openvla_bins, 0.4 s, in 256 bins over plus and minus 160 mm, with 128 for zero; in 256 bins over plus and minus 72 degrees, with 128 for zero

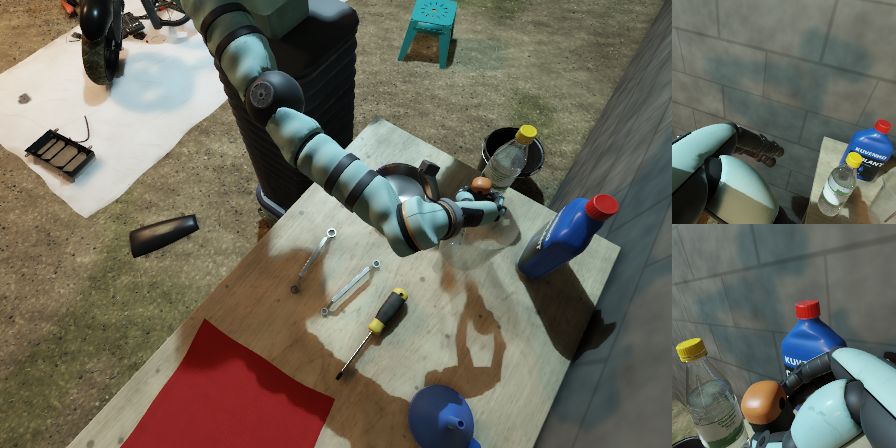R 258 -54 632, 33 -43 84, 93 29 -22, 27, tips 14 19 105, 19 58 105, 4 59 106. L 237 -438 613, -10 97 23, -99 -7 -14, 81, tips 13 10 103, 18 -89 104, 3 -89 105. Camera 720, -2 -45 -89

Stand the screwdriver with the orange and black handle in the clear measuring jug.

128 128 129 128 128 128 112 128 118 129 129 136 129 128 134 129 128 128 128 128 128 128 255 128 128 128 128 128 128 128 128 128
